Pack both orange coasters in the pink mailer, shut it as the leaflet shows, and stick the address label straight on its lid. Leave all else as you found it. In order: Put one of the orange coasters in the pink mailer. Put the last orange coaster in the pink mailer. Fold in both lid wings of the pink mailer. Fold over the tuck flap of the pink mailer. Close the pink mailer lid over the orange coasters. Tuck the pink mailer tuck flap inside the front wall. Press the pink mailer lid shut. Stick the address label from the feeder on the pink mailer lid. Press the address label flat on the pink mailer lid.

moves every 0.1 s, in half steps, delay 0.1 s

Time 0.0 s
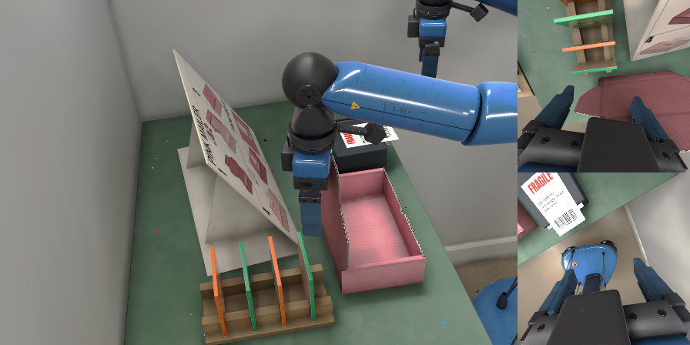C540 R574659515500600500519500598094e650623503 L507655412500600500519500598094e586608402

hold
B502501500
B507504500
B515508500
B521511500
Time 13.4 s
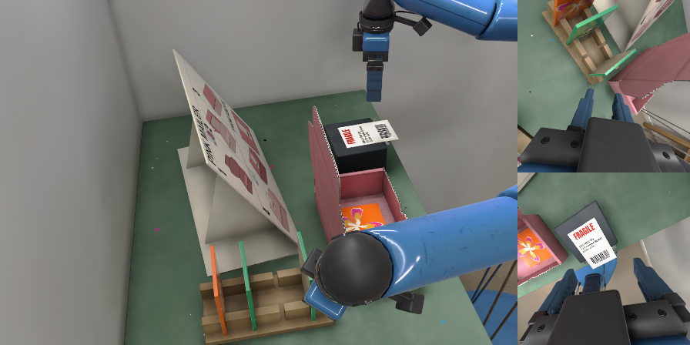C540 R545659506500600500519500598094e621623494 L506663382492582557560458568033e587621378

L418494526484530512500
L423496528486530513500
L425498528485530515500
L430500528483528514500
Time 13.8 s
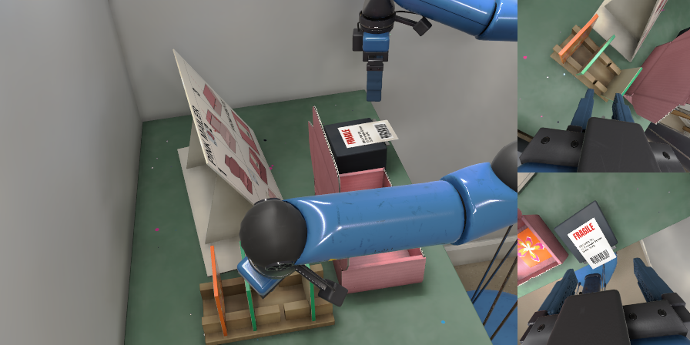C540 R545659506500600500519500598094e621623494 L489662388497587549578472556033e570615377

L436502527484528512500
L441502525484530512500
L443502523484530512500
L450504521486530513500
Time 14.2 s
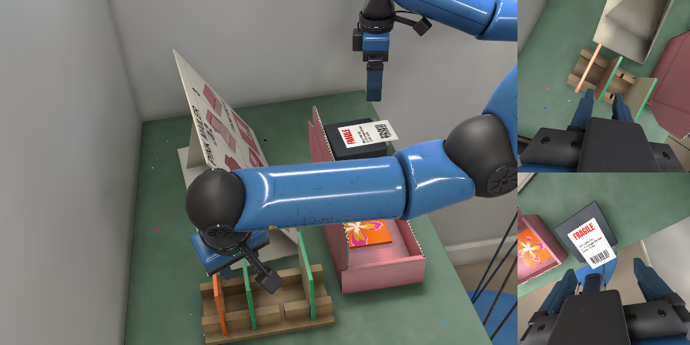C540 R545659506500600500519500598094e621623494 L473663395499593537592487536033e553605381

L458508517486530513500
L468510511483530514500
L478508510484528512500
L490504505491516508500
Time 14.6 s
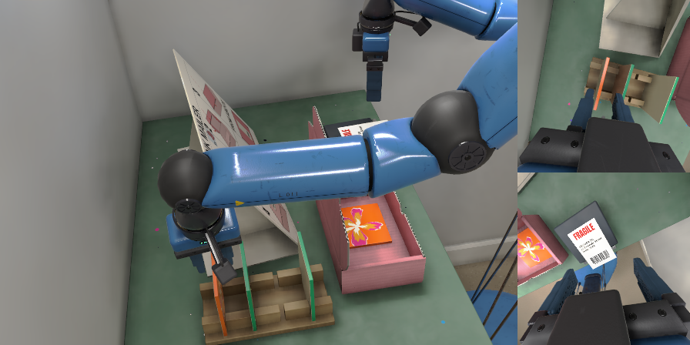C540 R545659506500600500519500598094e621623494 L466665398498596528599498517033e547600384

hold
hold
hold
hold
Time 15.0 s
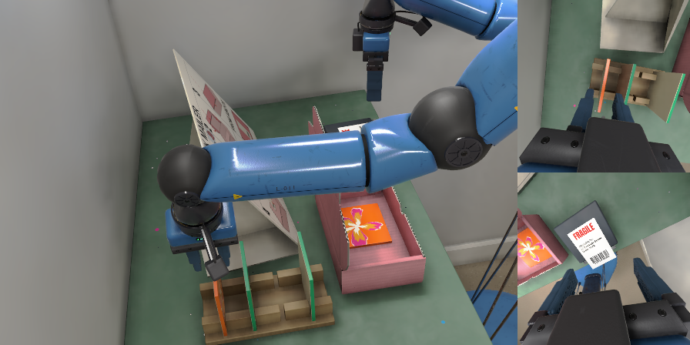C540 R546659506500600500519500598094e621623494 L465665398496597526599500513033e546600385

L498524506
L499546512
L500550515
L498544514
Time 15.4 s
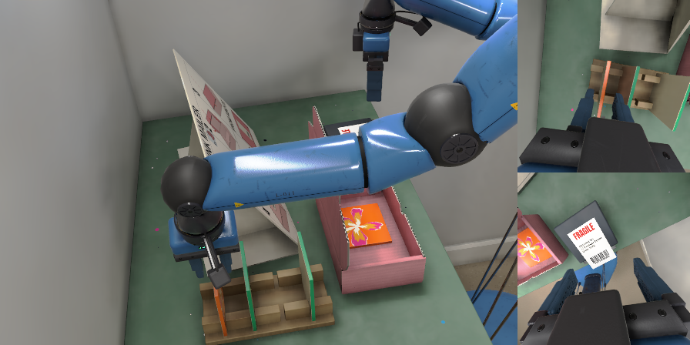C540 R545659506500600500519500598094e621623494 L465673400497597526599500513033e544598386

L499538512
L500528508
L499514502
L500504500
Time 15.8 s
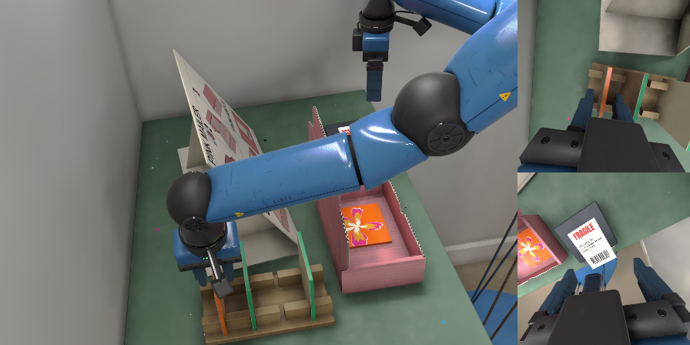C540 R545659506500600500519500598094e621623494 L465680402497597526599500513033e542595387

hold
L500498500500500500467
hold
hold
hold
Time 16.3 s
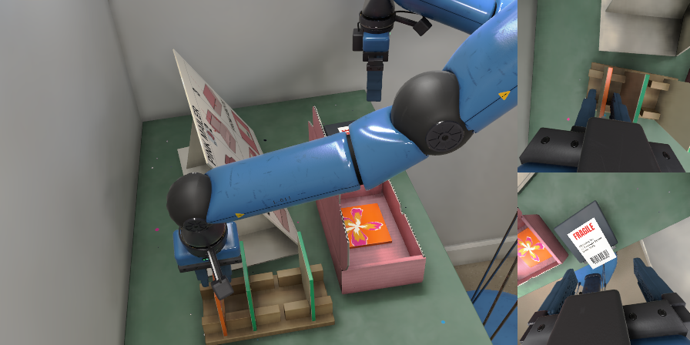C540 R545659506500600500519500598094e621623494 L464680402496597526599500513019e541595387

hold
hold
L500496500
L500480500
L500462500
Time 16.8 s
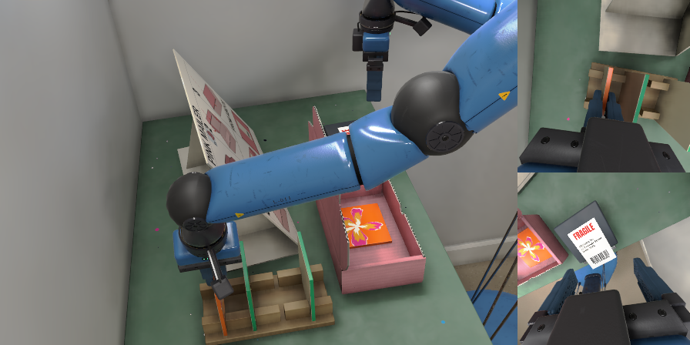C540 R545659506500600500519500598094e621623494 L464679402497597526599500513010e542595387

L502454501
L502456501
L502472501
hold
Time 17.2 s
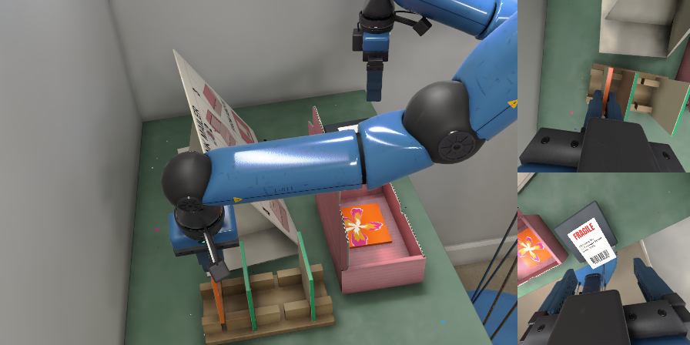C540 R545659506500600500519500598094e621623494 L464670402496597526599500513010e545599387

hold
hold
hold
hold
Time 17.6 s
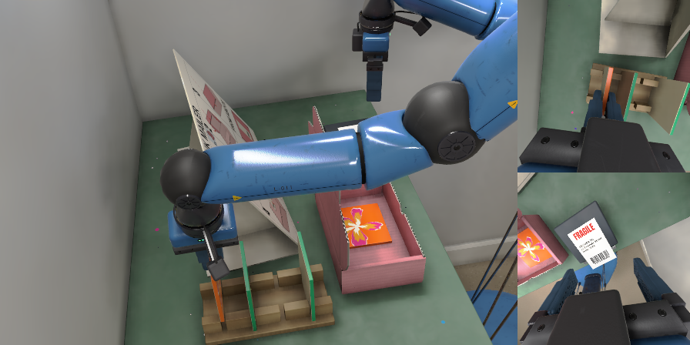C540 R545659506500600500519500598094e621623494 L464670402497597526599500513010e545599387

L509494477498488499500
L515490454498476499500
L520490445498470499500
L522488444498466501500
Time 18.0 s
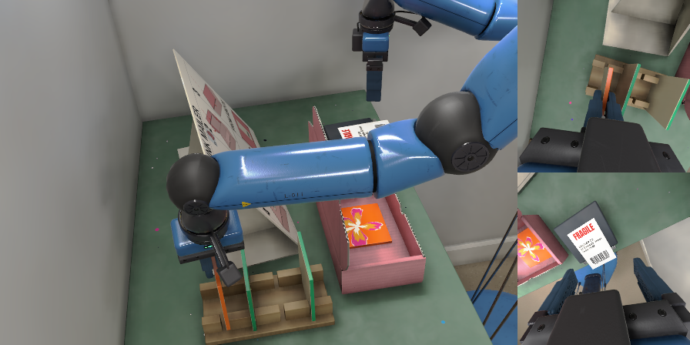C540 R545659506500600500519500598094e621623494 L466668396494597524597500525010e549602385

L527488443496464501500
L531488444496464501500
L540486449498464501500
L547486453498464501500
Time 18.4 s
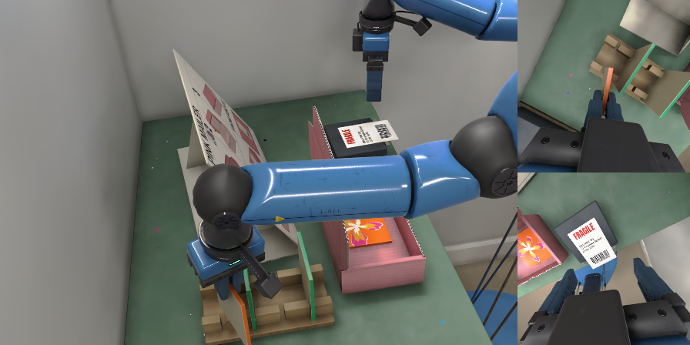C540 R545659506500600500519500598094e621623494 L472666383487597519586502550010e558609382

L559486463498464499500
L568484472498466499500
L580484481498468501500
L591486493499468502500
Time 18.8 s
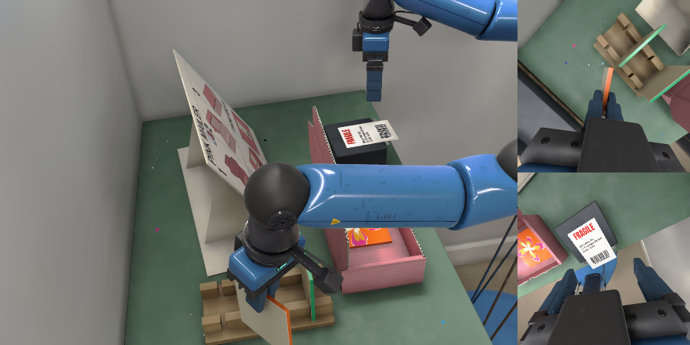C540 R545659506500600500519500598094e621623494 L486662375481597513570504572010e573616381

L599486503502470501500
L602486508504470501500
L601486517504468499500
L602488523506468500500
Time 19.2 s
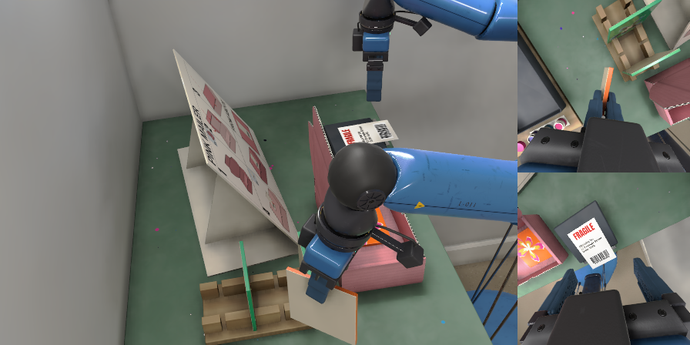C540 R545659506500600500519500598094e621623494 L508659376477597509550503586010e594622384

L597488532510470501500
L591490539512470501500
L580492546515470500500
L569494555521472500500
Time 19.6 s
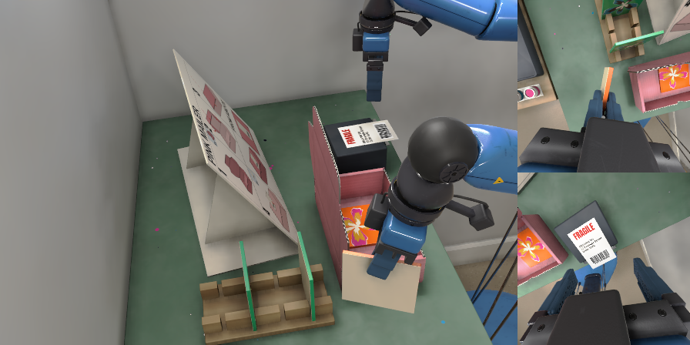C540 R545659506500600500519500598094e621623494 L529657383474596511528497596010e617623388

L548498566527478499500
L527502572531482501500
L509506576535486500500
L498512579537490500500
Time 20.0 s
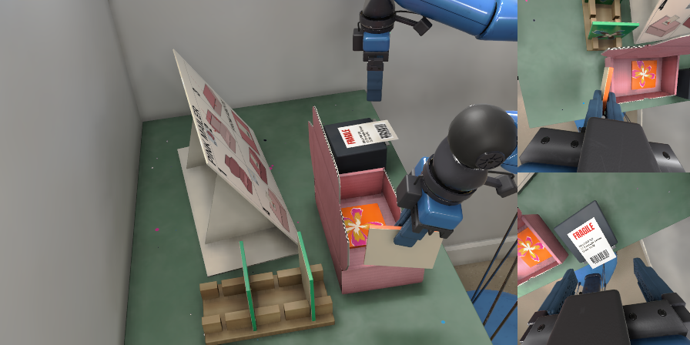C540 R546659506500600500519500598094e621623494 L538656398471592526512477597010e632620389

L488518578537492500500
L482524576539492503500
L477534574539492501500
L475546572538492498500
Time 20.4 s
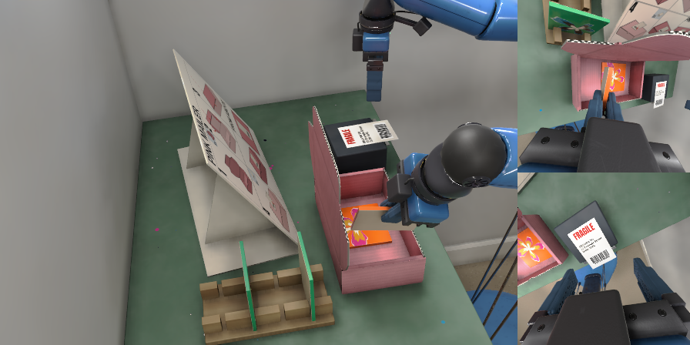C540 R545659506500600500519500598094e621623494 L535662417468580551504447585010e633619387

L474562568536492498500
L477574564534490497500
L480568561532492497500
L485554560528494498500
